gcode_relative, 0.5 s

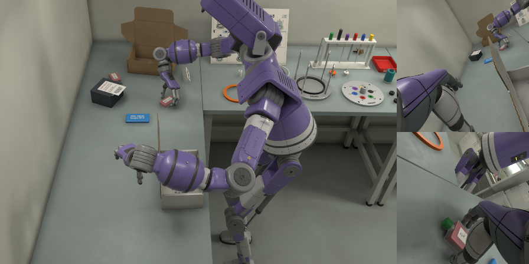R 389 -340 819, 23 25 -94, -74 67 0, 64, tips 15 8 124, 21 86 125, 4 86 125, -12 87 122. L 490 343 1063, 9 -16 -98, -50 85 -18, 96, tips 15 12 123, 21 -104 125, 4 -106 125, -13 -107 122. Base. Camera 336 1347 2137, -4 -74 -67, -100 2 4

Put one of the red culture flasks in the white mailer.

T1 G91 G1 X-0.2 Y-0.1 Z-0.8 A0.0 B0.0 C0.0 S42.4
T1 M100 (thumb) -0.1 10.7 0.0
T1 M100 (index) 0.0 -9.8 0.0
T1 M100 (middle) 0.0 -8.4 0.1
T1 M100 (ring) 0.3 -10.2 0.0
